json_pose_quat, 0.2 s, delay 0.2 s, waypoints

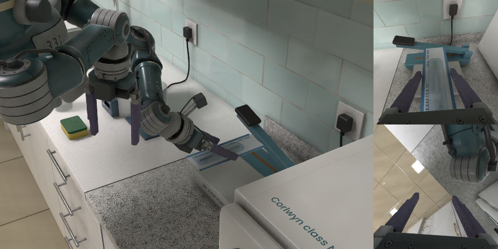R 276 -64 310, -7 2 -100, 100 -6 -7, 80. L 465 138 174, 56 56 -61, 71 -71 0, 69. Camera 634 -807 813, -23 83 -51, 97 26 -2
{"right": {"position": [0.276, -0.064, 0.310], "rotation": [0.032, -0.729, -0.683, 0.020], "gripper": 0.080}, "left": {"position": [0.465, 0.138, 0.174], "rotation": [0.171, -0.829, -0.342, -0.408], "gripper": 0.069}}

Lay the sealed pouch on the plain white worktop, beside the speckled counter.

{"right": {"position": [0.276, -0.064, 0.311], "rotation": [0.030, -0.731, -0.681, 0.018]}, "left": {"position": [0.448, 0.144, 0.168], "rotation": [0.171, -0.829, -0.343, -0.407], "gripper": 0.067}}
